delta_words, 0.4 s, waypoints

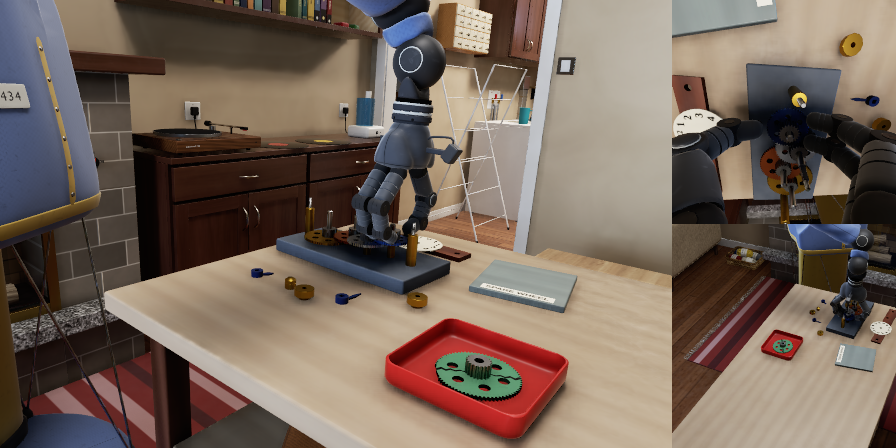R 103 220 768, -6 100 -2, -68 -6 -73, 50, tips 0 -37 160, 15 35 161, -15 36 162. Camera 278, 1 26 97, 100 -4 0

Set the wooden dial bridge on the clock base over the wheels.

R up 14 open 1t500500500i500500500m500500500
